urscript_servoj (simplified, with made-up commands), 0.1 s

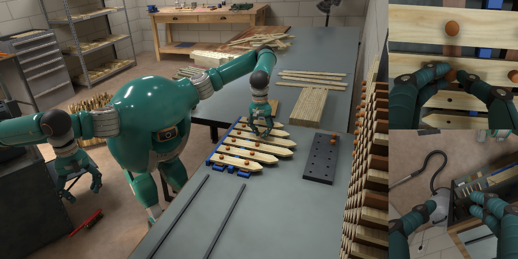R joints 129 123 -76 125 116 -104 -59, 332 -412 145, 0 0 -100, -4 100 0, 48, tips 0 -33 145, 12 32 147, -12 32 146. L joints 125 100 -82 131 -74 88 -98, 398 292 66, 3 3 -100, -91 -41 -4, 7, tips 0 12 144, 12 -12 146, -12 -11 145. Torso joints 351. Base. Camera 1058 -493 691, -71 49 -50, 61 79 -9
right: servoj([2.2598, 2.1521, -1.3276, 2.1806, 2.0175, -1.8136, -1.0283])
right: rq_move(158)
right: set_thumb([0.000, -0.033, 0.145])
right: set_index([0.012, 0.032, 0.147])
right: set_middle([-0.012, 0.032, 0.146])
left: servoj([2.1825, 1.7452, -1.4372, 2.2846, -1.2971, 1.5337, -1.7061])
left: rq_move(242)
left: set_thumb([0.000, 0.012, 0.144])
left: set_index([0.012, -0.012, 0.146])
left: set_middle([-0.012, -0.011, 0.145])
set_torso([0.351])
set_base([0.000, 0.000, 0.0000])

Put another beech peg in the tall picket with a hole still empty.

right: servoj([2.2596, 2.1511, -1.3274, 2.1801, 2.0175, -1.8139, -1.0277])
right: set_index([0.012, 0.031, 0.147])
left: servoj([2.1746, 1.7459, -1.4409, 2.2869, -1.3042, 1.5245, -1.7066])
left: rq_move(238)
left: set_thumb([0.000, 0.013, 0.144])
left: set_index([0.012, -0.014, 0.146])
left: set_middle([-0.012, -0.013, 0.146])
set_base([0.000, 0.000, 0.0001])
